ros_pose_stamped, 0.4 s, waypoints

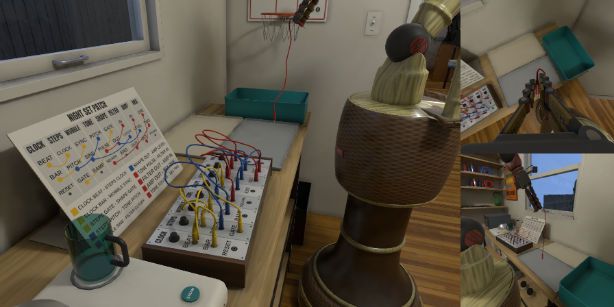R 365 -109 1295, 34 -37 -86, -74 -67 0, 8. Base. Camera 687 1012 1318, -7 -90 -42, -100 8 0
pose: {position: {x: 0.3650, y: -0.1087, z: 1.2947}, orientation: {x: 0.883, y: -0.390, z: 0.239, w: 0.105}}
gripper: {position: 0.0081}
base: {forward: 0.0000, left: 0.0000, turn_left: 0.000}

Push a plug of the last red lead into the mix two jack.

pose: {position: {x: 0.3649, y: -0.1087, z: 1.2948}, orientation: {x: 0.883, y: -0.390, z: 0.239, w: 0.105}}
gripper: {position: 0.0003}
